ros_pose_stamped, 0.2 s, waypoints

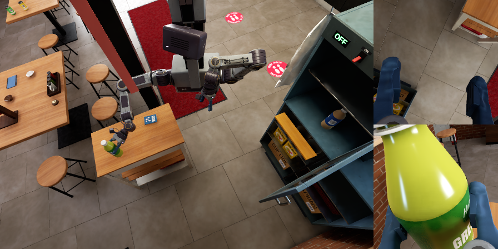R 503 -531 265, 77 -62 -15, -63 -78 0, 66. L 280 70 409, 30 -18 -94, -81 -57 -15, 72. Base. Camera 850 107 1311, -44 -14 -89, -6 99 -12
right_pose: {position: {x: 0.5027, y: -0.5307, z: 0.2648}, orientation: {x: 0.717, y: -0.251, z: 0.613, w: 0.218}}
right_gripper: {position: 0.0662}
left_pose: {position: {x: 0.2800, y: 0.0699, z: 0.4091}, orientation: {x: 0.868, y: -0.463, z: 0.177, w: 0.009}}
left_gripper: {position: 0.0720}
base: {forward: 0.0000, left: 0.0000, turn_left: 0.000}

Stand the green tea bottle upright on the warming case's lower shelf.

right_pose: {position: {x: 0.5036, y: -0.5306, z: 0.2656}, orientation: {x: 0.716, y: -0.252, z: 0.613, w: 0.219}}
right_gripper: {position: 0.0571}
left_pose: {position: {x: 0.2799, y: 0.0698, z: 0.4092}, orientation: {x: 0.871, y: -0.460, z: 0.170, w: 0.009}}
base: {forward: 0.0013, left: 0.0011, turn_left: 0.047}
